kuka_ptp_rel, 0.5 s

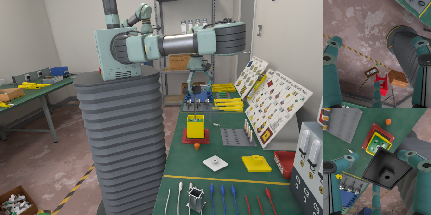R joints 94 49 -89 136 -121 111 80, 345 -194 262, -2 0 -100, -87 49 2, 90, tips 0 -50 147, 48 25 147, -48 25 147. L joints 151 82 -116 116 -136 158 -91, 304 450 432, 0 0 -100, 50 -87 0, 142, tips 0 82 147, 71 -41 147, -71 -41 147. Torso joints 430. Base. Camera -86 -995 532, 27 89 -37, 94 -32 -8

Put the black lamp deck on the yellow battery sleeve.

R: PTP_REL {A1 -1.94, A2 0.29, A3 -1.26, A4 -1.08, A5 -1.94, A6 -1.38, A7 -0.67}
R: GRIP(74.9)
